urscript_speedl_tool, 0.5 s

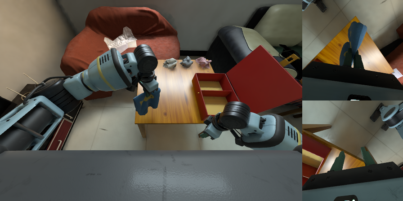R 279 521 137, -1 100 0, -70 -1 -71, 50. L -21 423 304, -1 100 3, -59 -3 81, 7. Base. Head 0 58. Camera 1218, 0 85 53, 100 0 0

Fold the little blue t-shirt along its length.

speedl(in_tool([0.000, 0.000, 0.000, 0.00, 0.00, 0.00]), a=5) # right
rq_move(139) # right
speedl(in_tool([0.007, 0.003, -0.025, 0.05, 0.02, -0.48]), a=5) # left
rq_move(238) # left
set_base([0.000, 0.000, 0.000])
set_head([0.00, 0.00])
